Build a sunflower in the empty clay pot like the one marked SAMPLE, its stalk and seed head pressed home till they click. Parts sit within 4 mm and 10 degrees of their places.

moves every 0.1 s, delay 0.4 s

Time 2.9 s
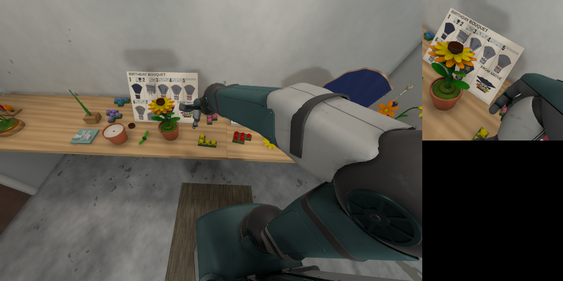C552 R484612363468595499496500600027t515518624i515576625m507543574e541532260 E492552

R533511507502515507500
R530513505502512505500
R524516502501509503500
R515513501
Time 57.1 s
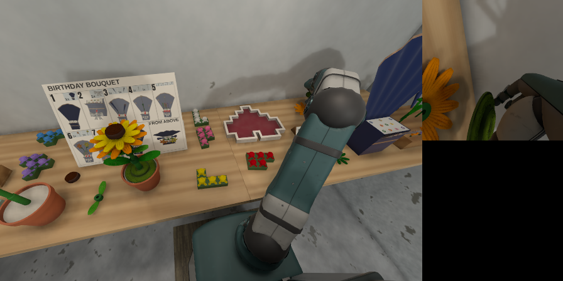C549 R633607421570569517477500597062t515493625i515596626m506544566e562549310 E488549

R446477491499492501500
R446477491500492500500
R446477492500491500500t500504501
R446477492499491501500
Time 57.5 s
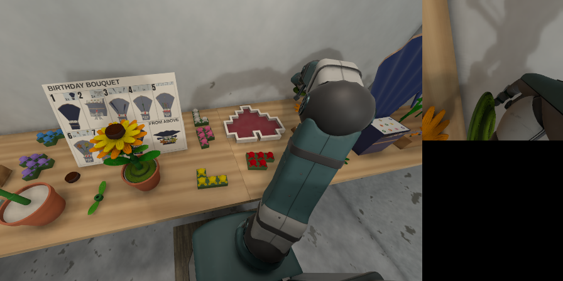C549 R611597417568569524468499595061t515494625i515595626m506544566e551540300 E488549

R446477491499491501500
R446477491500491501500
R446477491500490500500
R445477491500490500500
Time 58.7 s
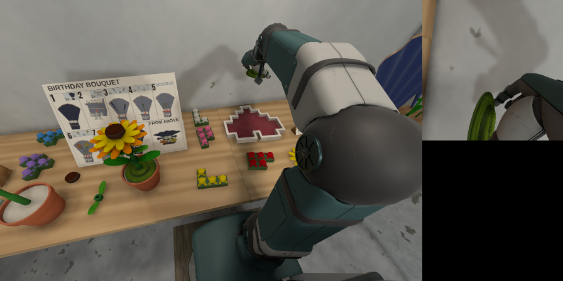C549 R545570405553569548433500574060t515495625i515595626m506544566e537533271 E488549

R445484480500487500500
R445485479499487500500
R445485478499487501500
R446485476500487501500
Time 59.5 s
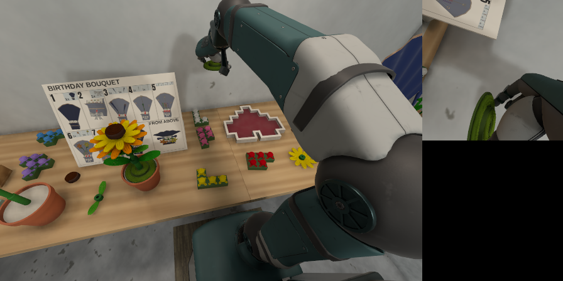C549 R501556390534570564411500546059t515495625i515595626m506544566e538533263 E488549

R446489471499487501500
R447491470499487501500
R449492468500486500500
R449493466500486500500
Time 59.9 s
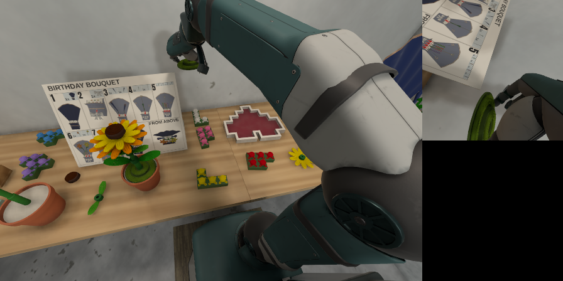C549 R480551379521569569404500529059t515495625i515594626m506544566e539533262 E488549

R449494464500487501500
R451496463499487501500
R452497462500487500500
R453498461500487500500
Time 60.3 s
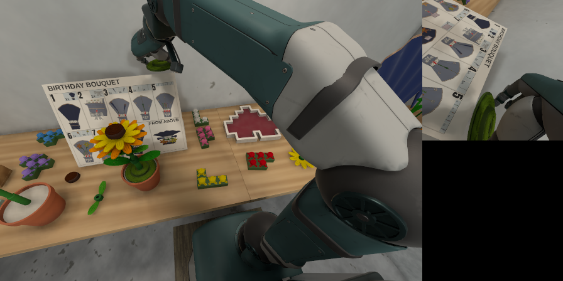C549 R459547368508569572401501510059t515495625i515594626m506544566e539533265 E488549

R454499459500487501500t500502500
R456500457500487501500
R456502456499487501500
R457504455499488500500i500497500
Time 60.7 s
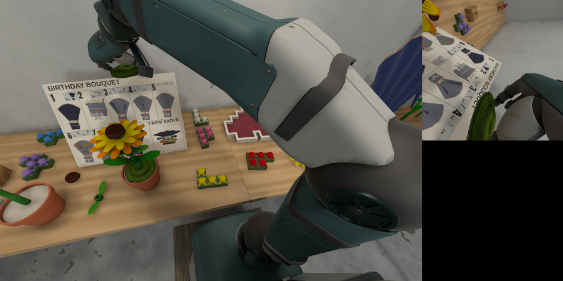C549 R439545354495570572400501492059t515495625i515594626m506544566e536533268 E488549

R459504454500488500500t500503501
R460504454500488501500i500497500
R460505453500488501500
R460505453500489500500
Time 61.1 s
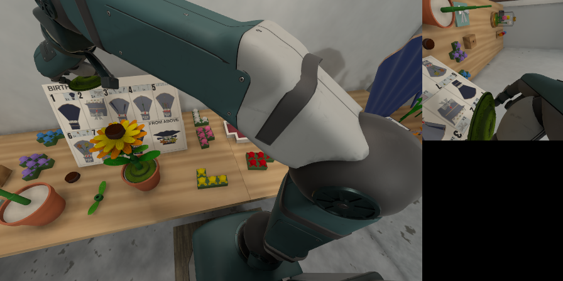C549 R423546339483569570403500476059t515495625i515594626m506544566e532533270 E488549

R461505453499489500500
R460507454499490501500
R460510455500490501500
R459513457500491501500
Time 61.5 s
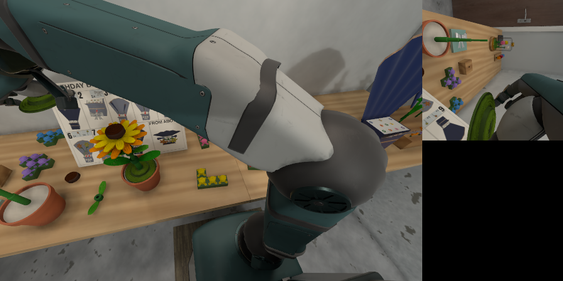C549 R405548319470569566409500458059t515495625i515593626m506544566e526534271 E488549

R459517460500492500500
R464518466500493500500
R471517474500495501500
R482511483500497501500
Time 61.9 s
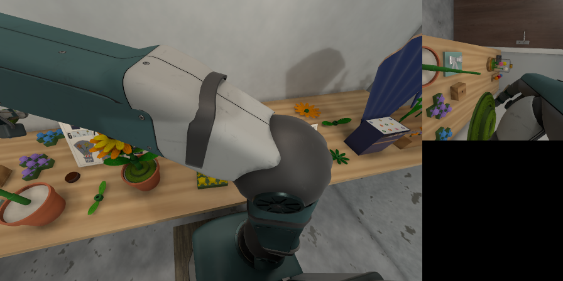C549 R389551301461570560416500446058t515496625i515593626m506544566e515536272 E488549

R492505492
hold
hold
hold
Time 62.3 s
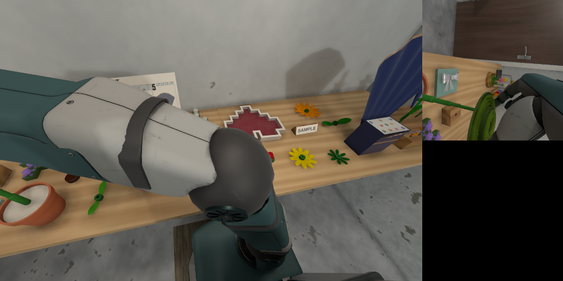C549 R374558288456570556422500438058t515496625i515593626m506544566e504540271 E488549

hold
hold
R499499500
hold
hold
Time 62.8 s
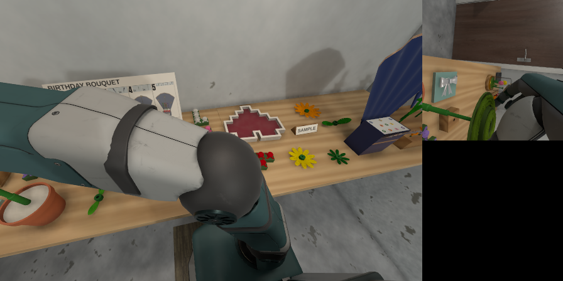C549 R372559286455570556422500437058t515496625i515593626m506544566e502540270 E488549

hold
R502501498
R502504497500499500500
R502508498
R501514499
R501520500
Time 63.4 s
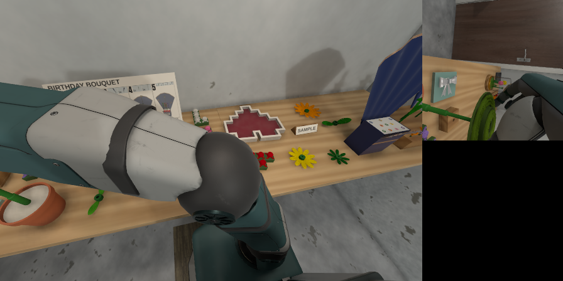C549 R371559286455570556422500437058t515496625i515593626m506544566e502540270 E488549

R500525500
R500528500
R500529500
R500529500
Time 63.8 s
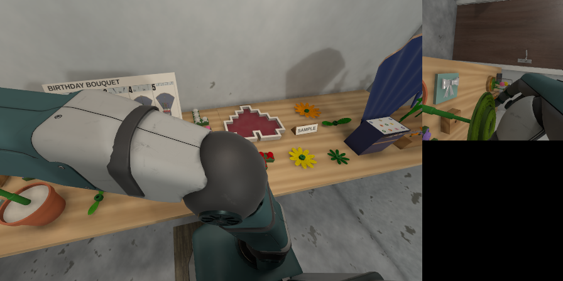C549 R372563285454570556423500436058t515496625i515593626m506544566e503540270 E488549

R500530500
R501530500
R501530500
R500528500
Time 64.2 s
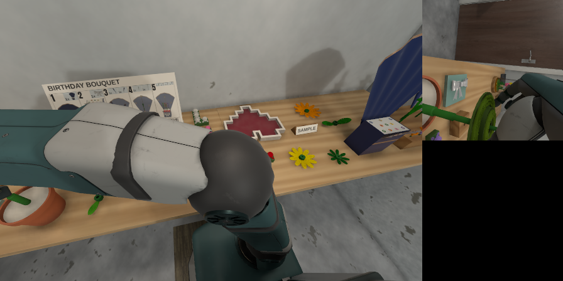C549 R372574285454570556423500436058t515496625i515593626m506544566e505539270 E488549

R500525499
R500518499
R501511500
R500508500
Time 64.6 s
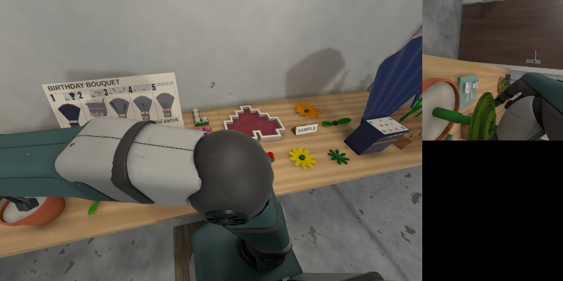C549 R372587285454570556423500437058t515496625i515593626m506544566e504539270 E488549

R500507500
R500510500
R500515500
R500519500
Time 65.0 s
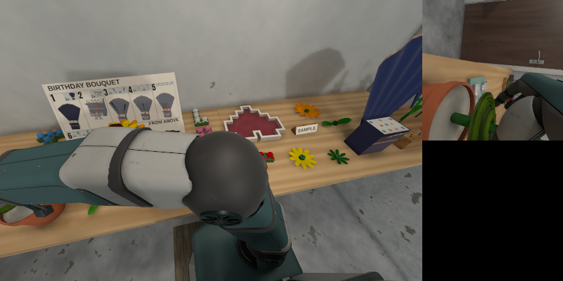C549 R372595285454570555423500436058t515496625i515593626m506544566e503540270 E488549

R500518500
R500512500
hold
hold
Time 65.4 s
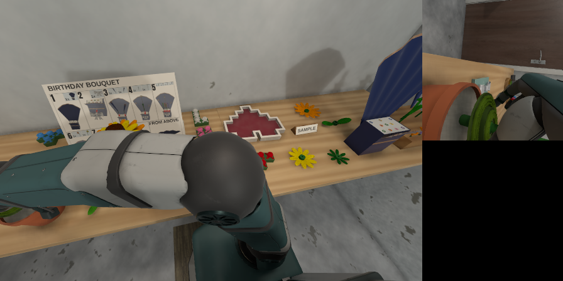C549 R372599285454570556423500436058t515496625i515593626m506544566e502540270 E488549

hold
Rt500502500i500499500
Rt499500500i499500500
R500499500t500498499i500502500
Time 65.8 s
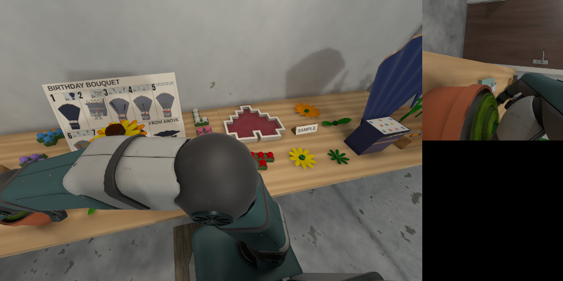C549 R372604285454570556423500436058t515496625i515593626m506544566e501541270 E488549

R500498500t500496499i500504500
Rt501495499i501511498m500500502
Rt501495499m500499505
Rm500499505
Rt500498499m500499505
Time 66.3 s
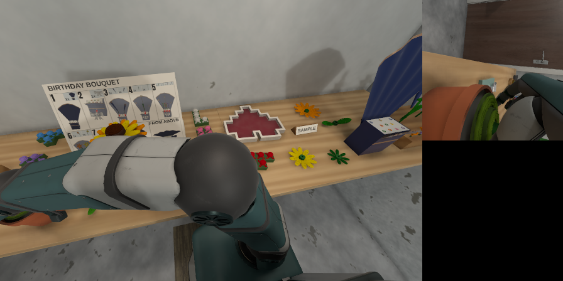C549 R372604285455570555423500436060t514495625i514594626m506544566e501541270 E488549

Ri500501500m500500503
Rm500500502
Rt500499500
Rm500500501
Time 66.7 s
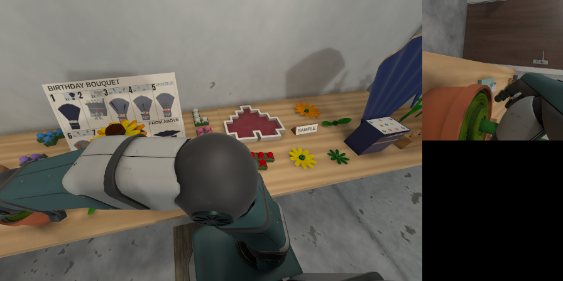C549 R372604285454570555423500436070t515489624i515604624m506544571e501541270 E488549

hold
R501495500t500515502i500491502
R501484500t500512502i500489502
R500470500t500513501i500487501
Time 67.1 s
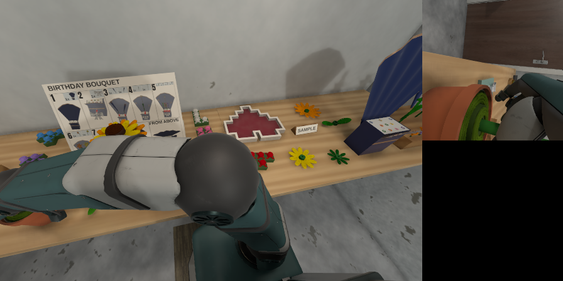C549 R372604285454570555423500436072t515488623i515606624m506543574e501541270 E488549

R500456500t500509500i500489500
R500448500t500509499i500490499
R500443500t500509500i500489500
R500443500t500510500i500494500
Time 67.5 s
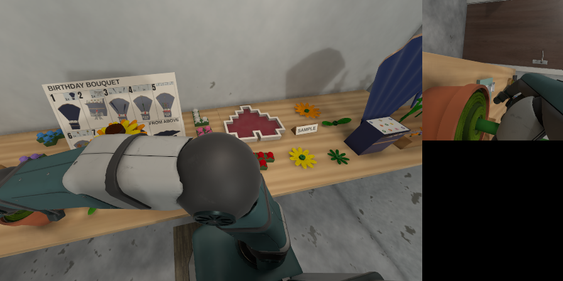C549 R372601285455570555423500436057t515498625i515597626m506543574e502540270 E488549

R500443501t500504500i500495500
R501444502t500502500i500496500
R505445506500501500500t500502500
R512452514500503500500t500503500
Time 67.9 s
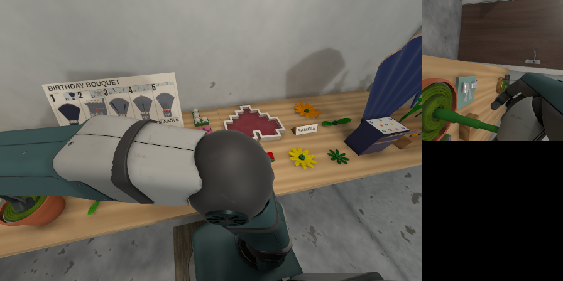C549 R372580285454570555423500436040t515509625i515584625m506543574e505539270 E488549

R522466526500505500500t500500499i500499500m500500499
R531479536500507501500t500501500m500501500
R537489541500508501500m500501500
R538496543500509500500m500500501
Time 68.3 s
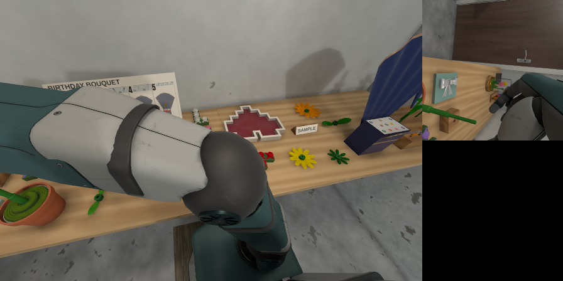C549 R373557286455570556423500437032t515514625i515578625m506543574e503540270 E488549

R538498544500510499500t500501500
R538498544500510499500
R538498544500510500500
R538498544500511500500
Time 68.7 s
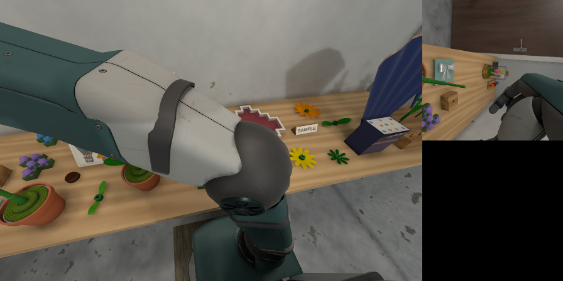C549 R383546296459569559418499443030t515515624i515577625m506544574e511537272 E488549

R538498544500511499500
R539498544500511499500
R539498544500511500500
R540499543500512500500
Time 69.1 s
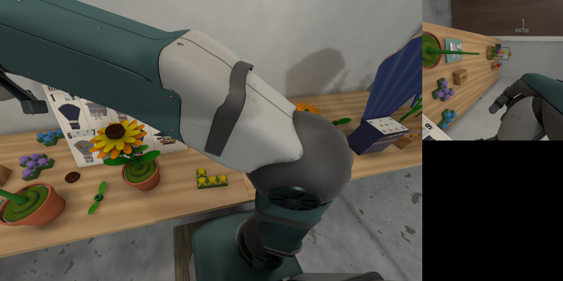C549 R401545316468570564410499456029t515516625i515577625m506544575e522534272 E488549

R542501542500512499500
R543501541501512499500
R545501540501512500500
R546502538500513500500
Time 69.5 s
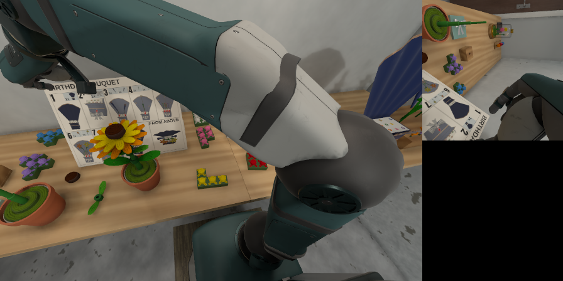C549 R417545333479570568404499471029t515516625i515577625m506544575e530533271 E488549

R547503536500513499500
R548505535500513499500
R549505534500513499500
R550506532500513499500
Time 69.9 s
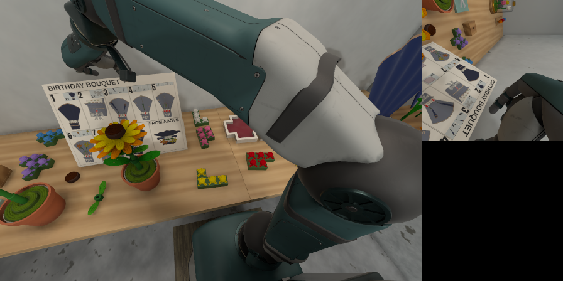C549 R434545349491570571401499488029t515516625i515577625m506544575e536533268 E488549

R551507530501513500500
R552507529501513500500
R553508527500514499500
R553509526500514499500
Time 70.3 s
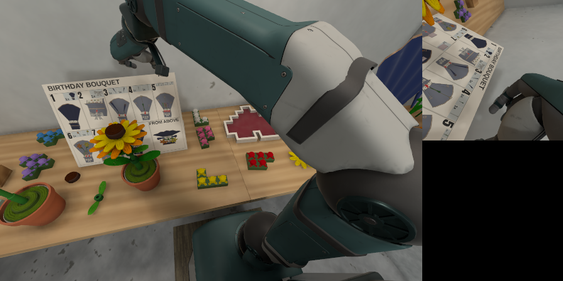C549 R452547361502570571400499504029t515516625i515577625m506544575e539533265 E488549

R554509525500514499500
R555510524500514499500
R555511522500514499500
R555512520501513500500
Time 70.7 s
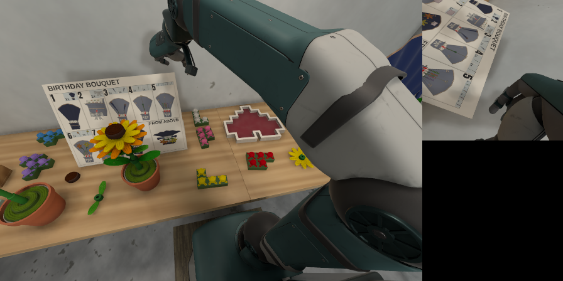C549 R475550374517570569403500524029t515516625i515577625m506544575e541533261 E488549

R555513519501513500500
R556515517500513499500
R556516516500513499500
R557517514500513500500
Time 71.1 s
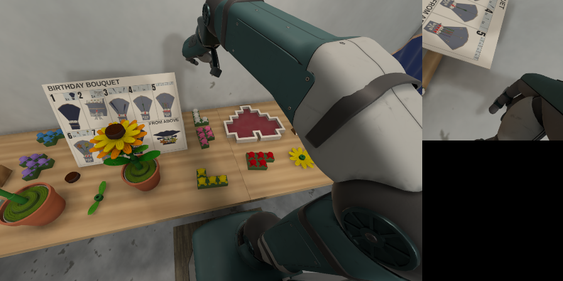C549 R497554382530570564409500542029t515516625i515577625m506544575e540533258 E488549

R556518512500513500500
R556519510500513499500
R556520508500513499500
R556521506500513499500
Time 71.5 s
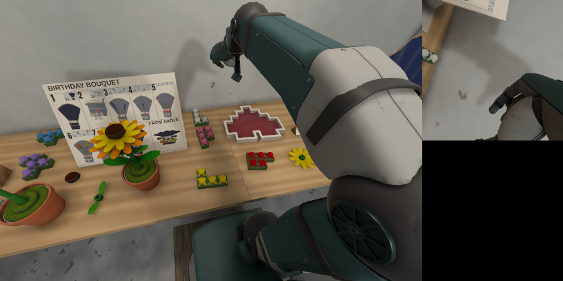C549 R519560389542570558419500559029t515516625i515577625m506544575e538533258 E488549

R556522505500512499500
R555523503500512499500
R555524501500512500500
R555525499500512500500
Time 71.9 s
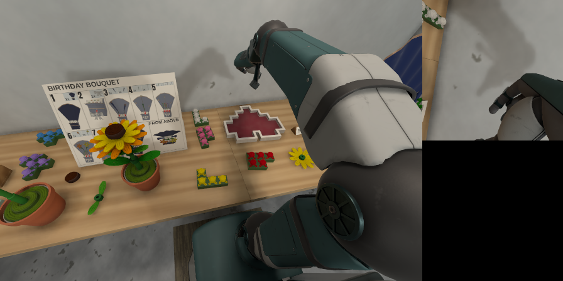C549 R541568393552570549431500572029t515516625i515577625m506544575e537533259 E488549

R554525499500511499500
R554525498500511499500
R554526498500511499500
R555525498500511499500
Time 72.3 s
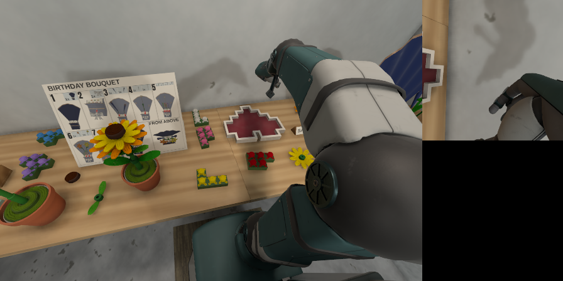C549 R563577393559570540445500583029t515516625i515577625m506544575e536533263 E488549

R555524497500511500500
R555524497500511500500
R554524496501510499500
R554524496500510499500
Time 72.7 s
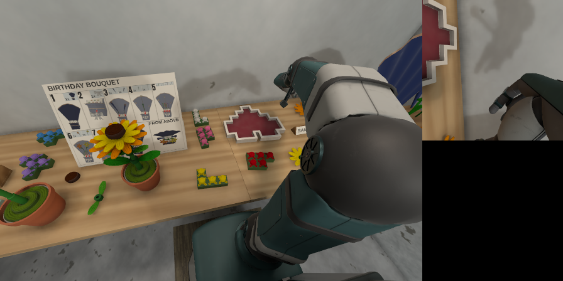C549 R585588392565570530458500591029t515516625i515577625m506544575e537533269 E488549

R555523495500509499500
R555522495500509499500
R554521495500509499500
R550520495500508500500
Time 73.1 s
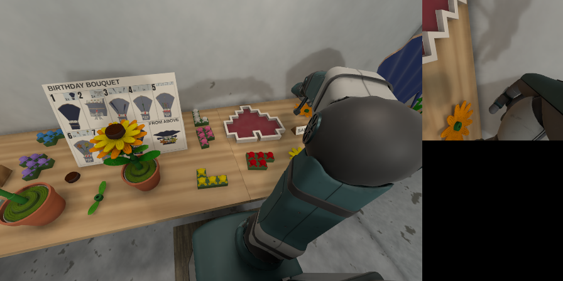C549 R607598391569570520473500596029t515516625i515577625m506544575e542534278 E488549

R540517496500506500500
R527511497500504499500
R514505498
hold
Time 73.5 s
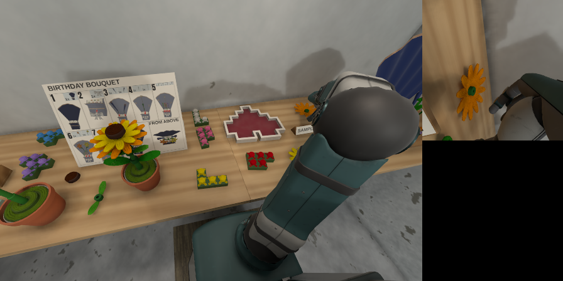C549 R629607389571570510486500599029t515516625i515577625m506544575e551536288 E488549

hold
hold
R507505500500501500500
R514510501500502500500
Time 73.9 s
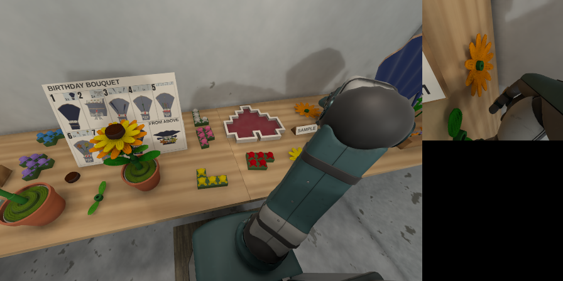C549 R641612387571570505492500600029t515516625i515577625m506544575e556539292 E488549

R519513501500503500500
R521514501500503500500
R520516500500503500500
R517517501
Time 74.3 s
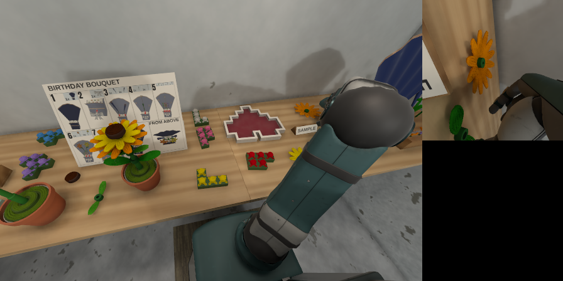C549 R643613387572570505493500600029t515516625i515577625m506544575e557539293 E488549

R510517500
R505514500501501500500
R501508499
R500503499500500500500
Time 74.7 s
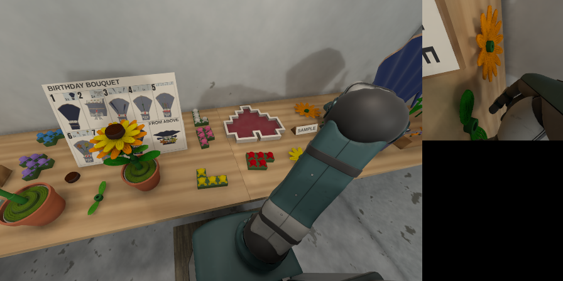C549 R651620387571570502497500600029t515516625i515577625m506544575e563543297 E488549

hold
hold
R500500501
R501500502
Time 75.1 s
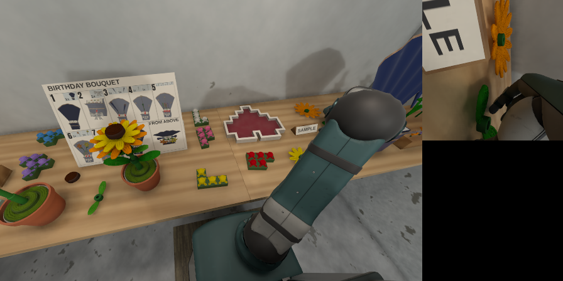C549 R653624387571570502498500600029t515516625i515577625m506544575e566545300 E488549

hold
hold
hold
Rt500512500i500488500
hold
